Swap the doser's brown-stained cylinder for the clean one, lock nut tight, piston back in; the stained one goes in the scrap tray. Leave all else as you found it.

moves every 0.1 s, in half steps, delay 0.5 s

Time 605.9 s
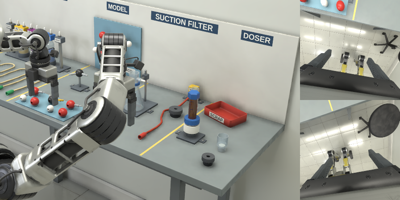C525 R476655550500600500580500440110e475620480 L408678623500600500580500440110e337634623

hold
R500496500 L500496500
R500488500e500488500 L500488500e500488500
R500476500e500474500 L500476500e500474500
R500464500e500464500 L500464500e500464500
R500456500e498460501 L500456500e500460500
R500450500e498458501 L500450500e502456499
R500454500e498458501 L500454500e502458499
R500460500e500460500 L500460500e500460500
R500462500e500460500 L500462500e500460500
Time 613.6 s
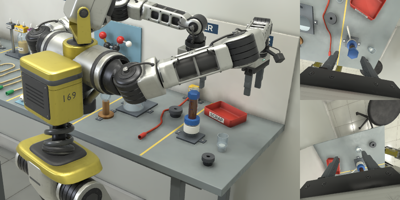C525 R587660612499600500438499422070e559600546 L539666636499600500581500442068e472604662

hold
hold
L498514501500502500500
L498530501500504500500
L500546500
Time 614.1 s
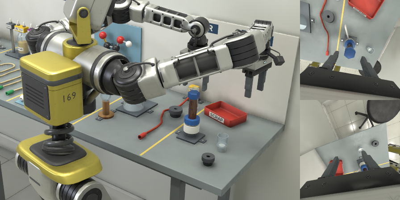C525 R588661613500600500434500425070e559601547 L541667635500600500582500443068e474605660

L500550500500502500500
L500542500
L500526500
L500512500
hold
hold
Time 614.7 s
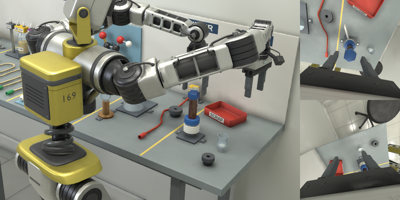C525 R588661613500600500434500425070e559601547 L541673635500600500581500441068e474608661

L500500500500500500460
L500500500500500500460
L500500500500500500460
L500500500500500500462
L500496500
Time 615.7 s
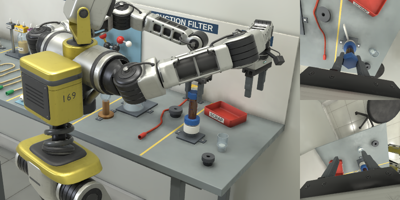C525 R588661613500600500434500425070e559601547 L540679635500600500580500440036e475611662

R447508525500570500500 L495414504501472502500e490452485
R443510526500578500500e499496508 L480430517501470502500
R443510526501580502500 L463452537500468500500
R443510526501578502500 L450478552499470498500
R443508526500578500500 L442498558500474500500
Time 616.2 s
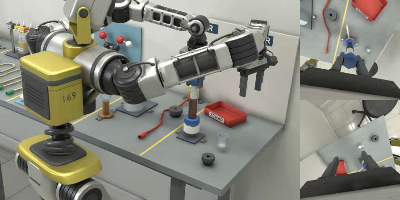C525 R583662615500600500417500444070e559600548 L541661635500600500589500455036e473602660

R443508526500580500500 L439506561500474500500
R444508527500580500500e486476530 L439506561498474501500
R444508527500578500500e486480530 L439506561498474501500
R443508526500578500500e494496526 L440506560501474502500
R443508526500580500500 L442506558501474502500
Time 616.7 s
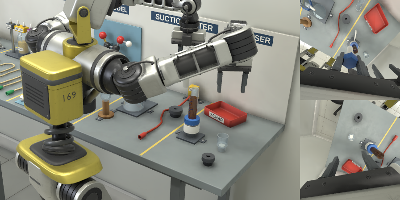C525 R569664622500600500400500506070e559598551 L532650643501600500598499479036e465593666

R444510527500580500500 L446506554500476500500e440492531
R446512526500578500500 L457504542500482500500
R450514522500578500500 L473502526500488500500
R468530515501580502500 L489500512
R482546507501580502500e501516520 L497500503
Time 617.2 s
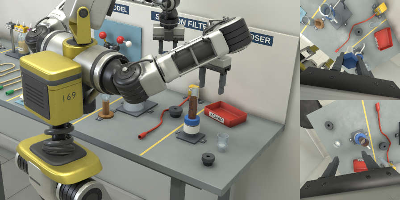C525 R553667629500600500431500572070e556594558 L515652660500600500600500504036e448591681

R493556504500578500500e515538514
R498560501500578500500e515538514
R500560500500576500500
R500556500500570500500
R500542500500552500500
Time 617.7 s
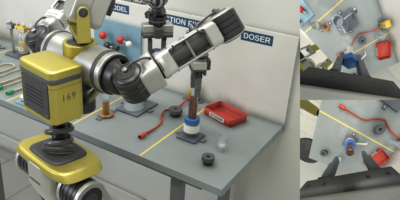C525 R541674634500600500506500600070e552592569 L507653668501600500599499516036e437590686

R502526499500534500500
R502512499500518500500
hold
hold
hold
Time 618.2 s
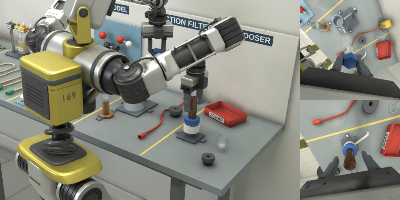C525 R540688635500600500563500578070e554598573 L507653668501600500599499516036e437590686

hold
R500506500500508500500
R500512500500518500500
R500518500500526500500
R500520500500528500500
R500520500500528500500
R500518500500524500500
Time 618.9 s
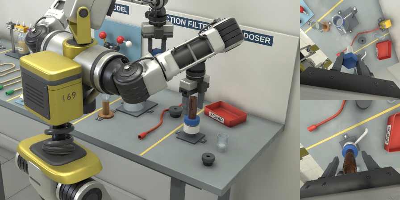C525 R540691635500600500572500570070e554599574 L507653668501600500599499516036e437590686

R500516500502514499500
R500512500
R499508498
hold
hold
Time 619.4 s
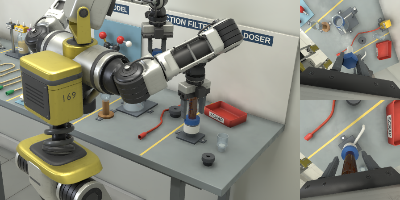C525 R541696635500600500586500550070e553601576 L507653668501600500599499516036e437590686

hold
R500500500498500501473
hold
R498500501500500500500
hold
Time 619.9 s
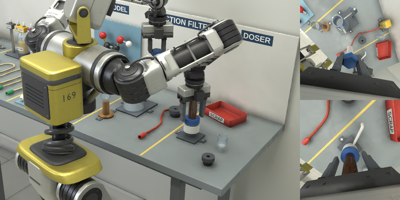C525 R540698635500600500588500547070e553601577 L507653668501600500599499516036e437590686

R498500501500474500500
R498500501500430500500
R498500501500400500500e518532481
R498500501500390500500
R498498501501388502500 L500498500
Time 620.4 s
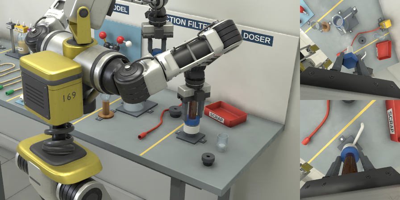C525 R540698635500600500588500547055e553601577 L507653668501600500599499516036e437590686

R498500501501388502500
R498498501500388500500
R498498501500390500500
R498498501500390500500e503508497
R498498501500390500500
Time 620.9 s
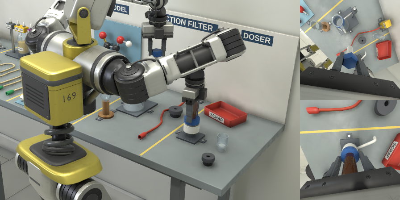C525 R540698634500600500532500595055e556606575 L507653668501600500599499516036e437590686

R498498501500390500500
R498498501500388500500
R498498501500388500500e502504499
R498498501500390500500
R498498501500390500500
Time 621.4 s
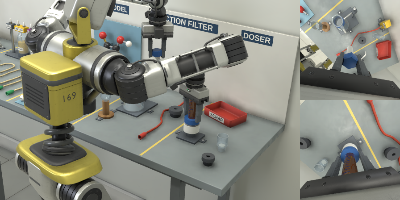C525 R541698634500600500434500575055e558610573 L507652668501600500599499516036e437590686

R498498501500390500500
R498498501500388500500
R498498501500388500500e502506499
R498498501500390500500
R498498501500390500500
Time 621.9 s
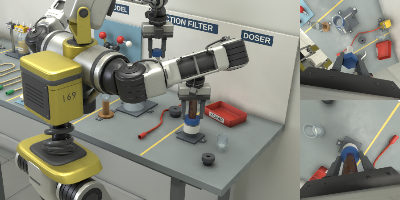C525 R541698634500600500404500471055e559613571 L507653668501600500599499516036e437590686

R498498501500390500500e500502500
R498498501500390500500
R498498501498390501500
R498498501498388501500
R498498501500388500500e500500500
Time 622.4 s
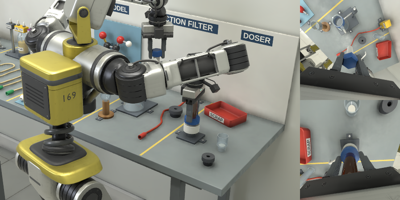C525 R541698634501600500468500405055e559615571 L507653668501600500599500516036e437590686

R498498501500390500500
R498498501500390500500
R498498501500390500500
R498498501500414500500
R498498501500458500500
